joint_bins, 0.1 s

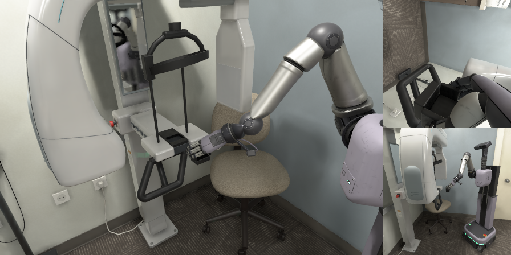R joints 156 -1 18 121 37 29 -94, 545 -87 1028, 55 -54 -64, 70 72 0, 63, tips 13 3 105, 17 78 105, 3 78 105, -11 79 102. Torso joints 752. Camera 405 608 1483, 21 -87 -46, -98 -21 -5

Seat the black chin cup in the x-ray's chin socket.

128 128 128 128 128 128 128 151 128 127 128 128 128 128 128 129 129 128 128 128 135
